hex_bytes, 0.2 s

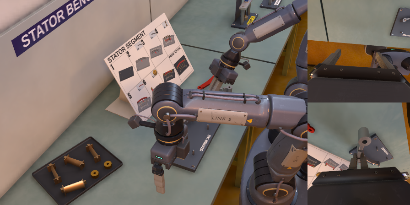R 166 932 1172, -45 87 -20, 42 0 -91, 9. L -3 752 639, 0 100 0, 45 0 89, 110. Base. Camera 1039, -4 64 77, 100 6 0

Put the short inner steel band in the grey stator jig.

6869AD8E76F47FB62FFFF800800800800800800000800800800
